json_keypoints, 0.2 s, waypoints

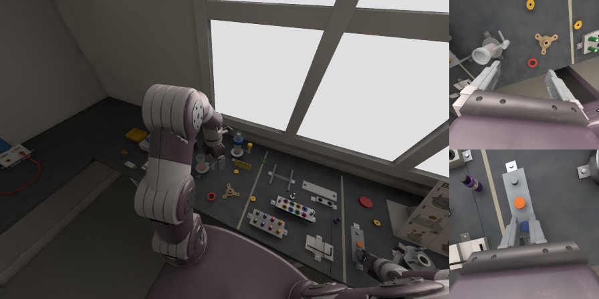R 342 -438 29, 50 -3 -86, -8 -100 -1, 23. L 392 258 222, -1 0 -100, -54 -84 0, 94. Base. Camera 13 32 794, 60 28 -75, 42 -91 0
{"right": {"points": [281.5, -433.6, 132.8, 343.6, -416.2, 29.3, 340.1, -459.3, 29.0]}, "left": {"points": [392.8, 258.2, 341.9, 360.9, 210.6, 222.0, 422.9, 306.2, 221.7]}, "base": [0.0, 0.0, 0.000]}

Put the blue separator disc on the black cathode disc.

{"right": {"points": [282.8, -433.6, 140.2, 343.7, -416.8, 36.2, 340.9, -458.0, 36.0]}, "left": {"points": [393.1, 258.5, 341.7, 361.1, 210.9, 221.9, 423.2, 306.6, 221.6]}, "base": [0.0, -0.2, 0.000]}
